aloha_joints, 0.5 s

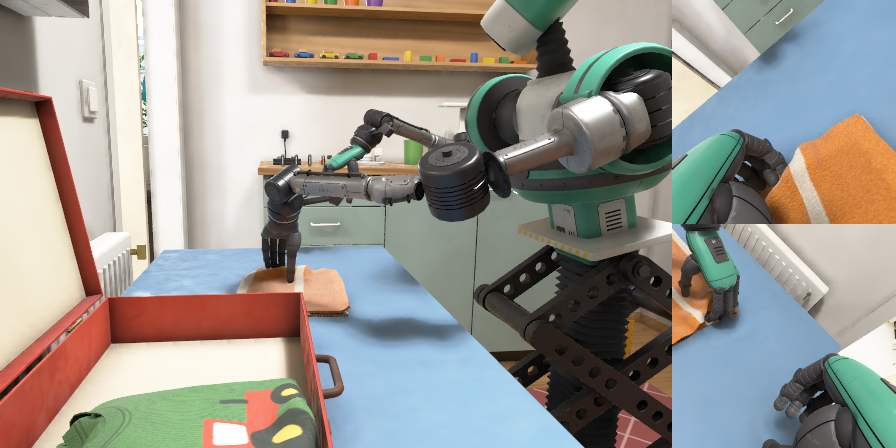R joints -21 70 41 132 70 -70 19, 442 -342 149, 0 1 -100, 98 18 0, 28, tips 15 25 124, 21 68 125, 4 69 125, -13 69 122, -27 71 109. L joints 80 1 -71 51 86 -63 -47, 583 -121 18, 0 3 -100, -4 100 3, 53, tips 15 -12 124, 21 -81 126, 4 -80 125, -12 -81 122, -27 -81 109. Torso joints 159. Base. Camera 630 948 304, -13 -98 -17, -99 13 1
[1.398, 0.019, -1.243, 0.896, 1.494, -1.091, -0.829, 0.56, 0.015, -0.012, 0.124, 0.021, -0.081, 0.126, 0.004, -0.080, 0.125, -0.012, -0.081, 0.122, -0.027, -0.081, 0.109, -0.364, 1.215, 0.721, 2.308, 1.213, -1.214, 0.329, 0.29, 0.015, 0.025, 0.124, 0.021, 0.068, 0.125, 0.004, 0.069, 0.125, -0.013, 0.069, 0.122, -0.027, 0.071, 0.109, 0.159, 0.000, 0.000, 0.000]

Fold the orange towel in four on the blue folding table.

[1.391, 0.038, -1.241, 0.906, 1.493, -1.098, -0.835, 0.41, 0.015, -0.019, 0.124, 0.021, -0.074, 0.125, 0.004, -0.072, 0.125, -0.012, -0.072, 0.122, -0.027, -0.072, 0.109, -0.362, 1.219, 0.719, 2.305, 1.215, -1.213, 0.331, 0.29, 0.015, 0.025, 0.124, 0.021, 0.067, 0.125, 0.004, 0.069, 0.125, -0.013, 0.068, 0.122, -0.027, 0.071, 0.109, 0.159, 0.000, 0.000, 0.000]
